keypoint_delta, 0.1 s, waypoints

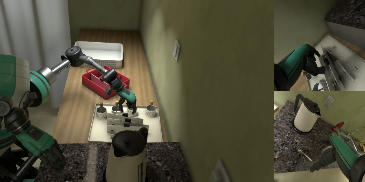R -239 650 529, -1 100 0, 96 0 -29, 96, tips 15 -12 123, 21 106 124, 4 106 125, -13 107 122, -28 104 102. L 19 834 1018, 1 100 1, -99 1 17, 27, tips 15 -18 124, 15 -76 126, 6 -43 74, -10 -40 66, -21 -39 60. Base. Camera 960, 5 56 82, 100 -8 0

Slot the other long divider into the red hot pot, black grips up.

R500500500500500501500499501 L503504495505500498497500499t500501500i500500500m500500500r500499498l500500500 B500500500
